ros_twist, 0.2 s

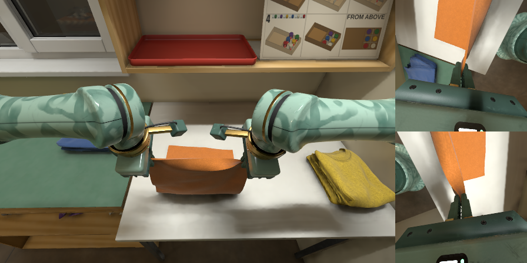R 394 -120 1002, 31 0 -95, 95 0 31, 4. L 391 117 1012, 30 1 -95, -95 -1 -30, 4. Base. Head 0 46. Camera 153 0 1360, 70 0 -72, 0 -100 0

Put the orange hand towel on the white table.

right_twist: {linear: {x: -0.042, y: 0.001, z: -0.042}, angular: {x: 0.00, y: 0.18, z: 0.00}}
right_gripper: {position: 0.000}
left_twist: {linear: {x: -0.040, y: 0.000, z: -0.040}, angular: {x: 0.00, y: 0.16, z: -0.02}}
left_gripper: {position: 0.006}
cmd_vel: {linear: {x: 0.000, y: 0.000}, angular: {z: 0.00}}
head: {pan: 0.00, tilt: 0.00}
